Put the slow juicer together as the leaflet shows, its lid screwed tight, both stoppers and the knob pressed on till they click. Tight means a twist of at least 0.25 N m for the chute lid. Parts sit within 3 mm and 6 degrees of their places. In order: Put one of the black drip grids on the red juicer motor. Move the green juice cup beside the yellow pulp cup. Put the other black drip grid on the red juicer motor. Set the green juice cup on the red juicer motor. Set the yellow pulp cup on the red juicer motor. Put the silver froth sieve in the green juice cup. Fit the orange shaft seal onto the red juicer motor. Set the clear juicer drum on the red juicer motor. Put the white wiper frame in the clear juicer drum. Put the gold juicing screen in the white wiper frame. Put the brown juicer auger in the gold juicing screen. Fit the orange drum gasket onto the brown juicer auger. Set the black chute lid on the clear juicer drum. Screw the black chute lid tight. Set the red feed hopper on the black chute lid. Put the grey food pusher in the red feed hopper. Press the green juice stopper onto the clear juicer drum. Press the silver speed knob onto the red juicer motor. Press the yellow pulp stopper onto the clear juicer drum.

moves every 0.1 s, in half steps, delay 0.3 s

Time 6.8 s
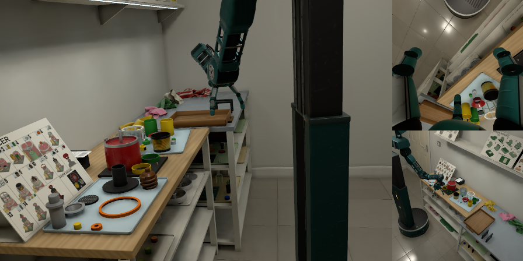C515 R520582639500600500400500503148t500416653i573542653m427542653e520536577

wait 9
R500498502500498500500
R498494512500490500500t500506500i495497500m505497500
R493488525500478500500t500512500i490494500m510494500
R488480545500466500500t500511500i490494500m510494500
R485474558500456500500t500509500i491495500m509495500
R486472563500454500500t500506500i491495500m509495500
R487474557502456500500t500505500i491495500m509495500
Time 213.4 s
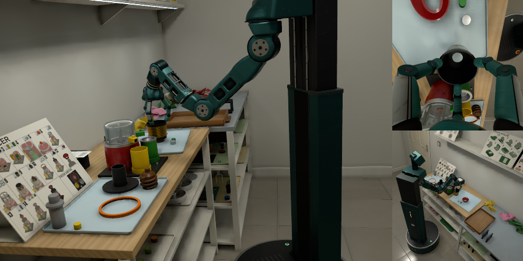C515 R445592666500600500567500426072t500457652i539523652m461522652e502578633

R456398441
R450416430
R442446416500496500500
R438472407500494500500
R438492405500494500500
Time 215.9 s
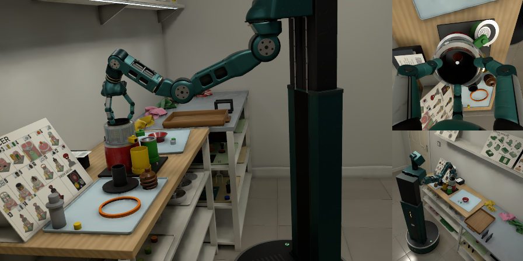C515 R413579623501600500569500427072t500457652i539523652m461522652e482555609

R500502500
R500504498
R500504498
R500504500
R500504500
R500504500
R500504500
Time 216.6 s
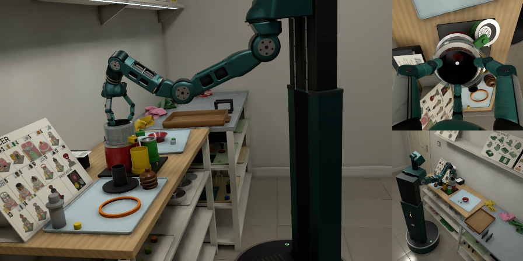C515 R413580622500600500569500427072t500457652i539523652m461522652e482556609

R500506500
R502506500
R502506500
hold
hold
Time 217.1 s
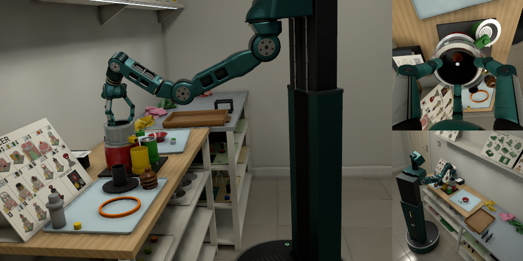C515 R413581622500600500569500427072t500457652i539523652m461522652e483556609

hold
Rt500506499i489493498m511493498
Rt500502500i494497499m506497499
Rt500497500i501500500m499501500
Rt500495500i503502500m497502500
Rt500494500m496502500
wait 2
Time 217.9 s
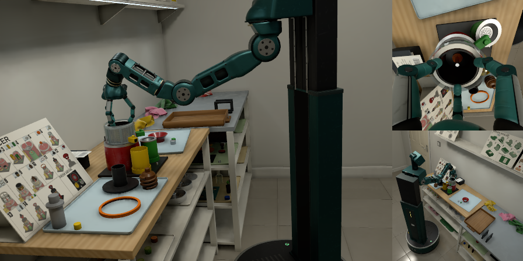C515 R414582622501600500569500427073t500456652i539523652m461522652e483557609

Rt500500501i503502500m497502500
Rt500501500
Rt500501500
R500494498m497502501
R500484498
R498476500i500500501m500500501
R500476500i499499500m502499500
R500482500
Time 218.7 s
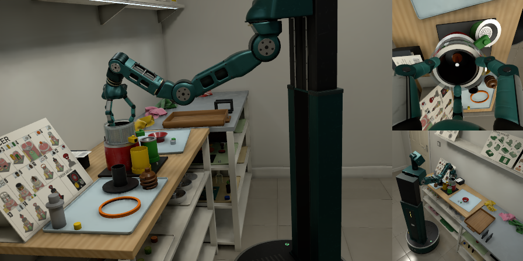C515 R414582622501600500569500427081t500452652i543525652m457525652e483557609

hold
hold
hold
R510496481500490500500t500505500i495497500m505497500
R522492457500478500500t500511500i490494500m510494500
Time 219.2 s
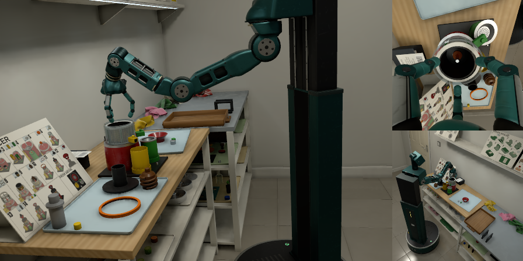C515 R413577622500600500569500427081t500452652i542524652m458524653e481554608

R535492431500468500500t500512500i490494500m511494500
R545496411500460500500t500512500i490494500m511494500
R552510396500460500500t500512500i490494500m511494499
R555526392498470500500t500512500i490494500m511494499
R553548398498490498500t500502499i498499499m503498499
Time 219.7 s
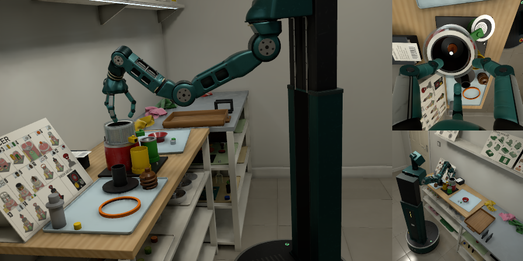C515 R418576614500600500578500438063t500461652i534520652m466520653e484558604

R551568410498508498500t500505499i493496498m507496498
R553578414500522500500t500502500i497498500m503498500
R554578416500528500500t500502500i497498500m502499500
R551572422500526500500t500505498i494496498m506497498
R545564431500522498500t500499501i501500501m499501501
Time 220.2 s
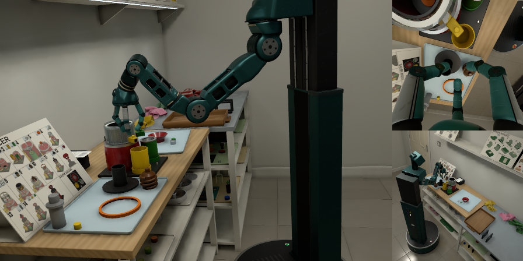C515 R432585586500600500588500453038t500473652i524514652m477513652e494573590

R534550449500516498500t500502499i497498499m503498499
R522538468498510500500t500499502i502501502m498501502
R511520486t500502499i498499499m502499499
R503506494t500499501i501501501m498501501
R500500500500500500500
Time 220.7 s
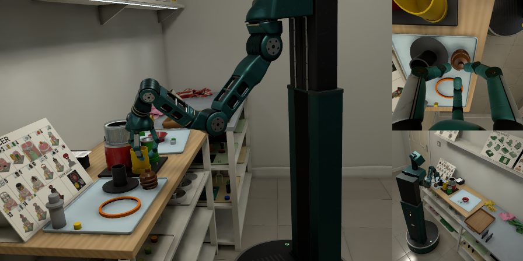C515 R444604567500600501576500435029t500477652i520511652m481511652e507582580

hold
R500502500
R498510500
R498522500500500498500
R500528502
R500528502
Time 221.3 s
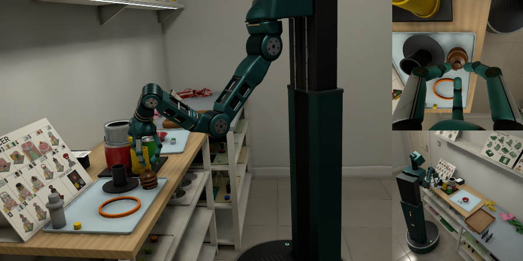C515 R446606565500600500575500434031t500476652i520512652m480512652e509583580

R500522500
R500516500
R500510500
hold
hold
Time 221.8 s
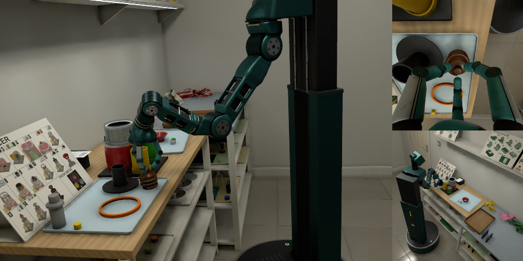C515 R446613565501600500575500434031t500476652i520512652m480512652e510585581

hold
Rt500505500i496498500m504498500
hold
Rt500505500i496498500m504498500
Rt500505500i496498500m504498500
Rt500505500i496498500m504498500
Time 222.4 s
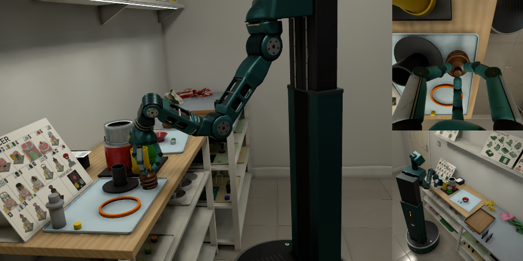C515 R446614565501600500575500434027t500479653i519511652m481511652e511586581

Rt500505500i496498500m504498500
Rt500505500i496497500m504498500
Rt500500499i498499500m505497500
Rt500506497i493496496m507496496
Rt500512493i486492491m514492491
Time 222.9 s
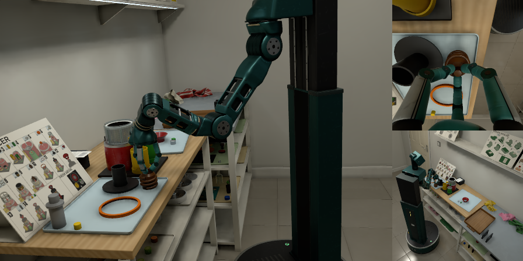C515 R446614565500600500575500434015t500485653i514508653m486508653e511585581

Rt500517491i480489487m518489487
hold
R500498500t500515493i482489489m517490489
R500496500
R500482500
R500460500
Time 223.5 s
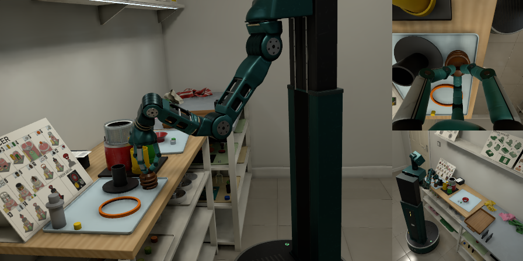C515 R446614565501600500575500434011t500487652i513507652m488507652e511586581

R492438511502494500500
R480420531502486500500
R468410551500476500500
R457410569498468500500
R451410576500468500500
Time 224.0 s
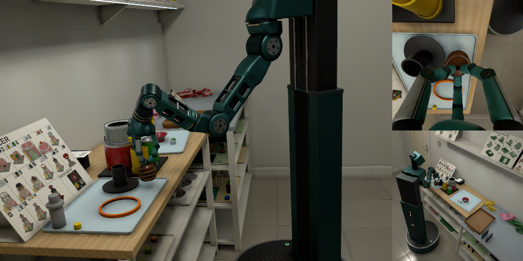C515 R444604566500600501577500436011t500487652i513507652m488507652e508583580

R453406577500474500500
R458402572
R461398570500502500500
R459408576500514500500
R453430589500524502500
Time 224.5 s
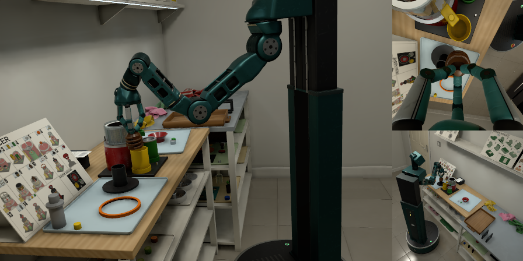C515 R433579585501600500590500457011t500487652i513507652m488507652e494571588

R447458600500528502500
R446482604500528500500
R453498591500522500500
R463510568500516502500
R476522540502510502500
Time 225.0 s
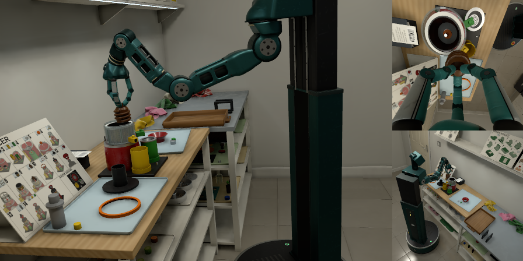C515 R420561609501600500581499442011t500487652i513507652m488507652e481552600

R491536515
R500546500
R500546498500500502500
R500534500
R500516500
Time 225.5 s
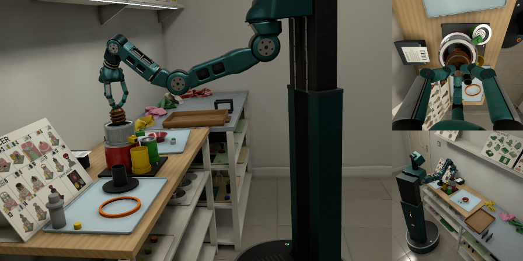C515 R413567622501600500575499434011t500487652i513507652m488507652e479547609

R500502500i482488488
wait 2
R500500500t500515492i482488488
R502504500i482488488
R502506500i482488488
R500506500i482488488
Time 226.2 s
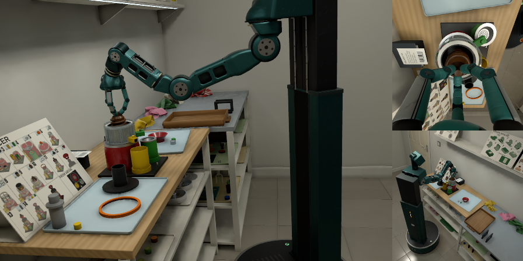C515 R413573622500600500575500434011t500487652i513507652m488507652e481552609

R500504500i482488488
R500504500i482488488
R500504500i482488488
R500506498i482488488
R502506498i482488488
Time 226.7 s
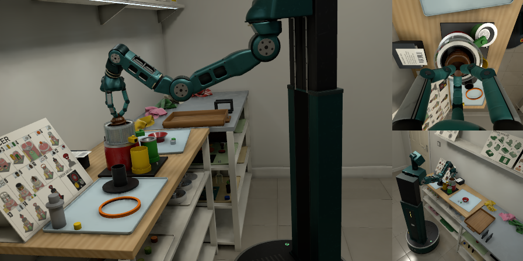C515 R413574622500600500575500434011t500487652i513507652m488507652e481553609

R502506500i482488488
R500504500i482488488
Ri482488488
Ri482488488
Ri482488488
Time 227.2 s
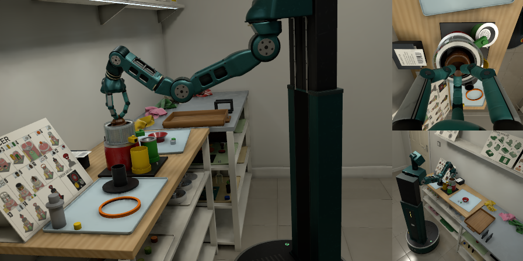C515 R413576622500600500575500434011t500487652i513507652m488507652e482555609

Ri482488488
R500506500i482488488
R500518500i482488488
R502528500i482488488
R502530500i482488488
R500526500i482488488
R500520500i483488488
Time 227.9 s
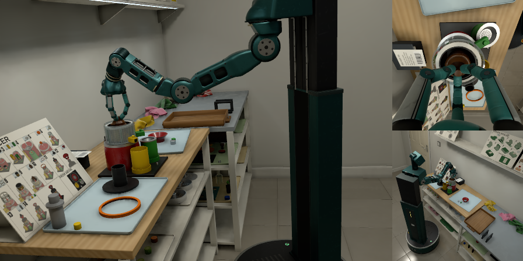C515 R413578622500600500575500434011t500487652i513507652m488507652e482556609

R500510498i483488488
Ri483488488
R502500500i483488488
Ri483488488
Ri483488488
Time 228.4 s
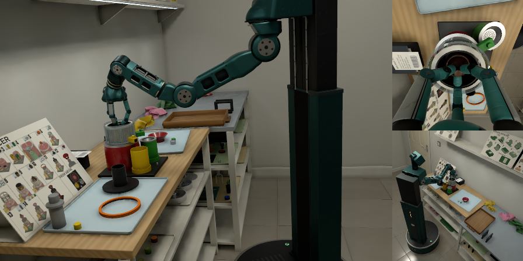C515 R413585622500600500575500434011t500487652i513507652m488507652e484559609

R500500500t500507496i491493495m509495495
Rt500500501i499500500m501500500
R500498500t500499500i501500500m499500500
R500496500t500499500i501501500m499501500
R500486500t500498499i501501499m499501499
R500468500t500498499i502501499m498501499
R501458492500496500500t500491500i507504500m493504500
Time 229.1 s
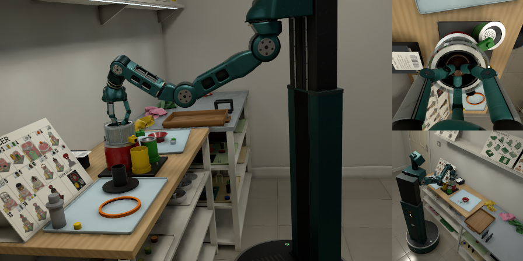C515 R413584622500600500575500434015t500485653i514508653m487508653e484559609

R504462480500490500500t500486500i512507500m488507500
R508474457500480500500t500483501i515509501m485509501
R510486427500468500500t500482500i517510500m483510500
R514504405500464498500t500482500i517510500m483510500
R514522391500466500500t500482500i517510500m483510500
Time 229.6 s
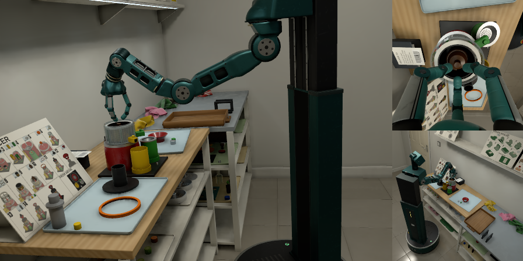C515 R414577620500600500577500436030t500476652i520512652m480511652e482556608

R515540389500470500500t500482500i516509500m484510500
R514552391500478500500t500482500i516509500m484509500
R513558395498482500500t500482500i516509500m484509500
R515562397498484500500t500483500i517510500m484509500
R515564397500482500500t500483500i516509500m484509500
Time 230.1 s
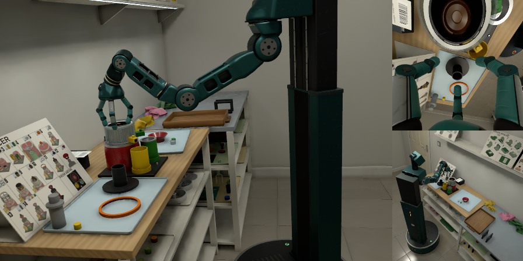C515 R417580595500600500593500462087t500448653i545526653m456526653e486561596

R515564397500480500500t500489500m488507500
R515562397498478500500t500491499
R515562397498478502500m498501500
R515562397500476502500t500498500
R517562395500472502500t500501500
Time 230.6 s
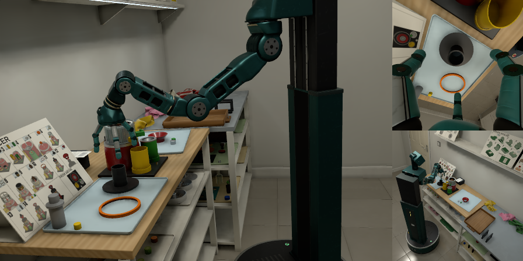C515 R421597567501600501598499479142t500421653i569540653m431540653e493568583

R517558399498472502500
R514554411498476500500
R511544429498480500500
R507534450498486502500
R503522474498492502500
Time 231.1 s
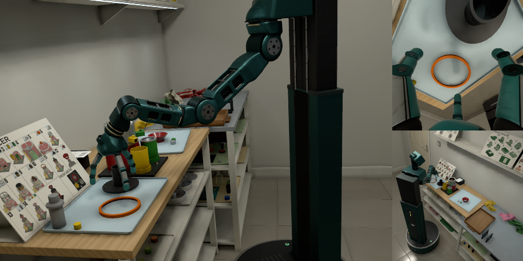C515 R425614538500600501600500503146t500418653i570541653m429541653e498568571

R502510490
hold
R498498500500500502500
hold
hold
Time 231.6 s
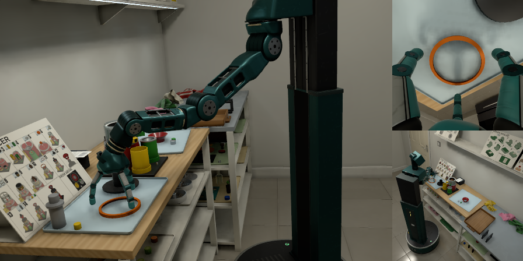C515 R427622526501600500599499514146t500419652i570541653m429541653e499563566

R500510502
R499520504
R499524504
R498522500
R498518500
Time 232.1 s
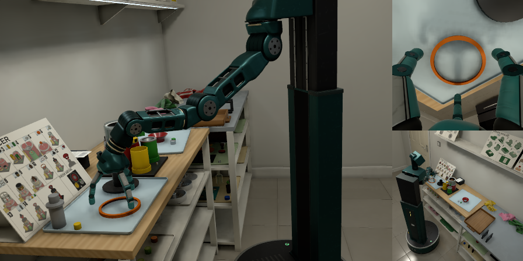C515 R427623526500600500599500515146t500419652i570541653m429541653e499564566

R500514500
hold
hold
hold
Rt500505500i496498500m504498500
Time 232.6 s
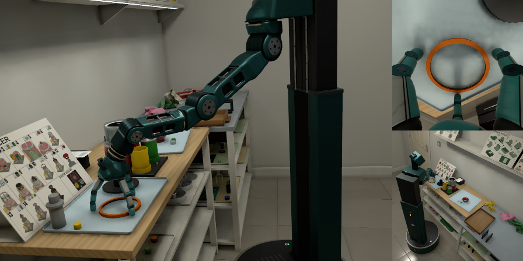C515 R426628527500600500599500515146t500419652i570541653m429541653e498563566

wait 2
Rt500503500i497498500m503498500
Ri497498500m503498500
Rt500502500i497498500m503498500
Rt500503500i497498500m503498500
Ri497498500m503498500
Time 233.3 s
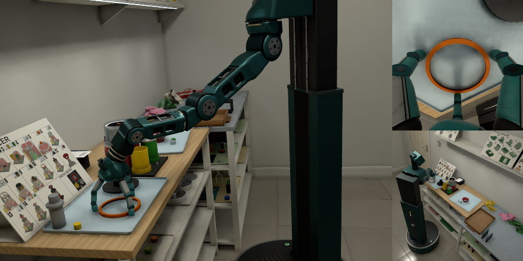C515 R427628527500600500599500515136t500424653i566538653m434538653e499563566

Rt500499500i499500500m500500499
Rt500502501i495497501m505497501
Rt500507502i490494502m510494502
R500498500t500510502i487493502m513493503
R500488500
R500470502
R497452514500502500500
R498442532502506500500
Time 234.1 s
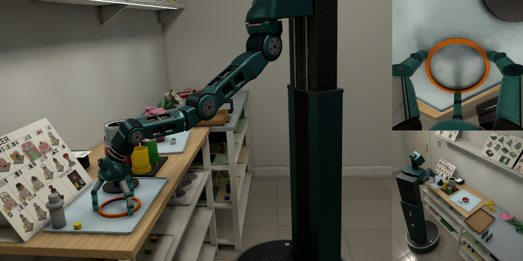C515 R427628527500600500599500514127t500427653i562536653m438536653e499563566

R496434556500512498500
R494426578500518498500
R491422594500520498500
R490422598500522500500
R488422597502524498500
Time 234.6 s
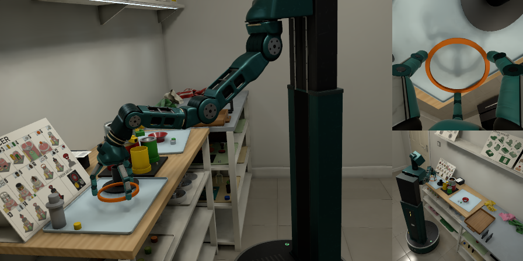C515 R426615533499600500600501510127t500427653i561535653m438536653e499567569

R486420595502524498500
R484416595500526498500
R483418594500528498500
R479428600500526500500
R478444608502524500500
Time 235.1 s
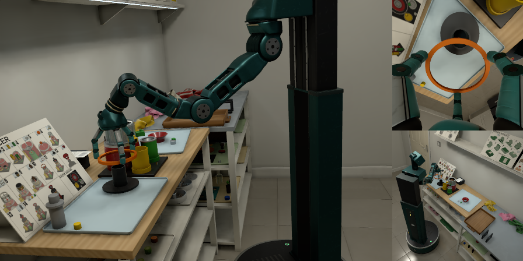C515 R423594559499600500599501489127t500427653i561535653m438536653e494568580

R479462614502520498500
R482478619500516498500
R481488623500514500500
R484496621500512500500
R486502609502510500500
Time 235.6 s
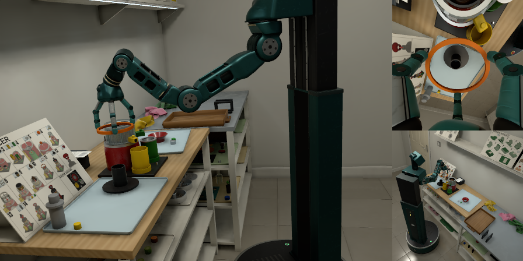C515 R418577587500600500594500466127t500427653i561535653m438536653e486560592

R489506592502508500500
R492510564500506500500
R495516536
R497518514
hold
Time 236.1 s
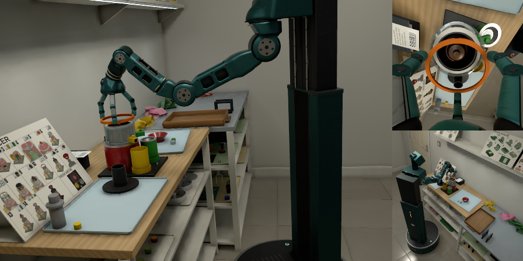C515 R414576618500600500590500456127t500427653i561535653m438536653e483557609

hold
hold
R500500500
R500502500
R502504500
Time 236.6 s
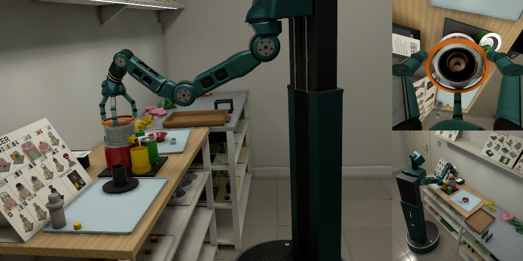C515 R414579622500600500589500455127t500427653i561535653m438536653e484558612

hold
R500504500
R500504500
R500506500
R500506500
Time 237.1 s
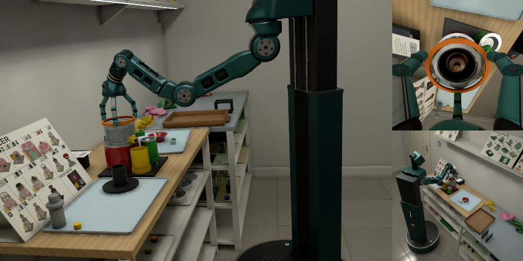C515 R414579622500600500589500455127t500427653i561535653m438536653e484559612

R500506500
R500506500i488493502m510494501
hold
hold
hold
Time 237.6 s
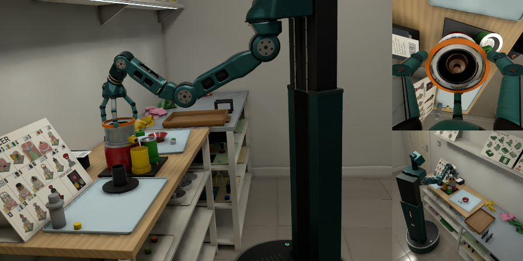C515 R414581622500600500589500455127t500427653i561535653m438536653e484560612

Rt500504501i494497501m505497501
Rt500499500i501500500m500500501
Rm499500500
Rt500499500i501501500m499501500
Rt500498500i502501500m498501500
Rt500497500i502501500m498501500
Rt500496500i504503500m496502500
R500500500i504502500
Ri503502500
hold
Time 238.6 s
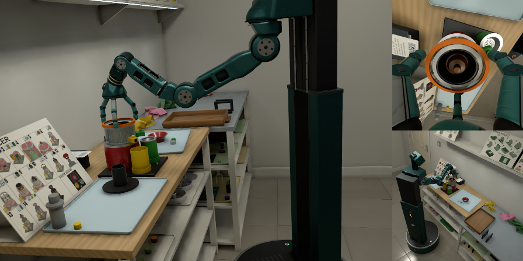C515 R414581622500600500589500455136t500422653i565538653m434538653e484560612

Rm499500500
R500498500
R500492500t500500499
R500482500
R500478500
R500478500
R500482500
hold
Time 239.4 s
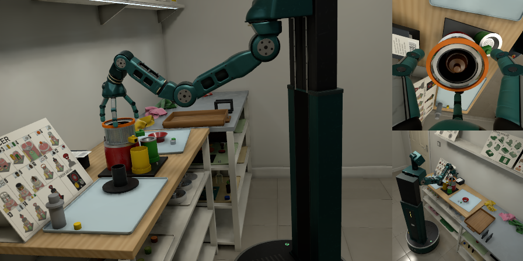C515 R414580622500600500589500455142t500421652i568539653m431540653e484559612

hold
hold
R504496476t500506500i496498499m504498499
R507492450500498500500t500512500i491495499m509495499
R511492419500494500500t500512500i491495499m510494499
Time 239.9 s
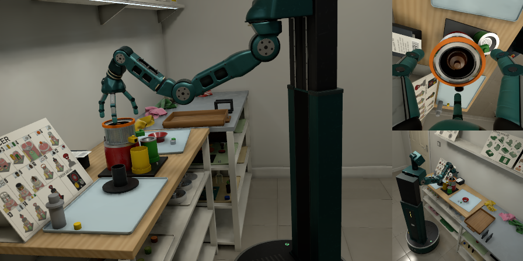C515 R414576622500600500589500455142t500421652i568539653m431540653e483557612

R513500395500490500500t500508500i490494500m510494500
R513522384500478500500t500505500i489494500m511493500
R513546386500468500500t500504500i489494500m512493500
R511570396500474500500t500505500i489494500m511494500
R509586406500490500500t500507500i489494500m511494500
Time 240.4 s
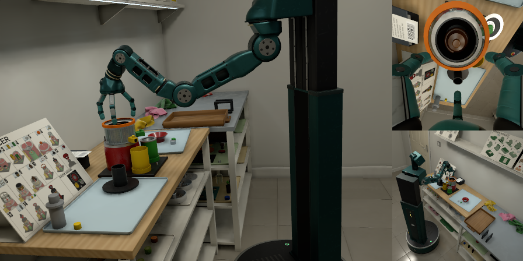C515 R416575606500600500591500459118t500433652i558534652m442534652e484558603

R507590416500512500500t500508500i489494500m510494500
R506580424500528500500t500509500i496497500m504497500
R505562442500530500500t500509500i496498500m504498500
R503544464500522502500t500509500
R501522484498512502500t500501500i497498500m503498500
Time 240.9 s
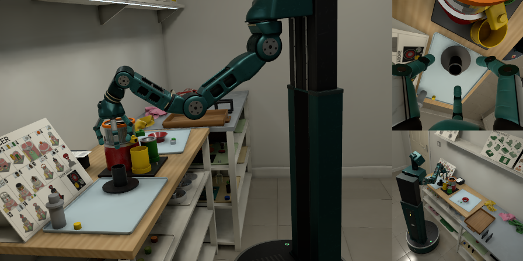C515 R418594579500600500596500471086t500442652i542524652m458524652e491568589

Rt500504500i492495499m508495499
R500500502500500500500t500504500i499500500m501500500
Rt500504500i498499500m502499500
R500502500t500503500i503502501m497502501
R502516502
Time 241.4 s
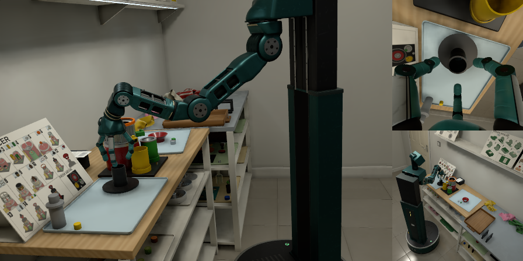C515 R419604570500600500589500455072t500451652i536521652m464521652e493568583

R502534502i502501500
R500548502
R500554500
R500554500
R500550500
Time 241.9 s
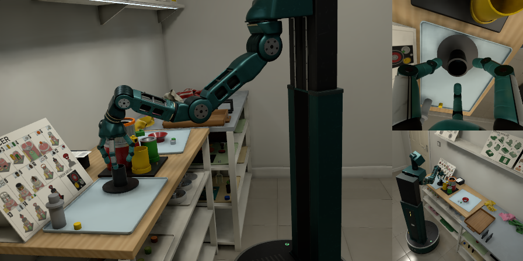C515 R419608570500600500590500455070t500456652i537521653m463521653e494570584

R500540500
R500528500
R500514500
hold
hold
